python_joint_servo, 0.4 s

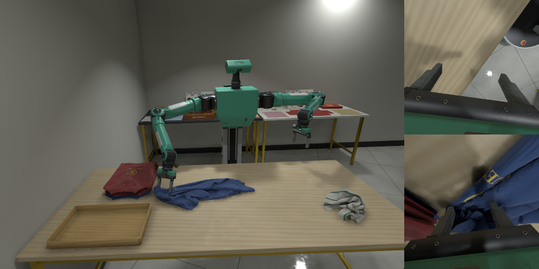R joints 79 62 -107 83 -115 51 -125, 653 -525 35, 33 -18 -93, 35 94 -6, 66. L joints 83 91 -92 133 84 -83 -27, 369 417 185, 0 -1 -100, -94 -35 0, 110. Torso joints 680. Base. Camera 1772 -289 797, -94 1 -35, 2 100 -3
right.servo_j([1.385, 1.087, -1.866, 1.456, -1.999, 0.888, -2.188])
right.gripper.move(0.066)
left.servo_j([1.455, 1.597, -1.607, 2.328, 1.469, -1.452, -0.473])
left.gripper.move(0.110)
torso.move(0.680)
base.move(0.000, 0.000, 0.000)

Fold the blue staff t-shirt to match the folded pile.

right.servo_j([1.439, 1.120, -1.842, 1.507, -1.977, 0.961, -2.212])
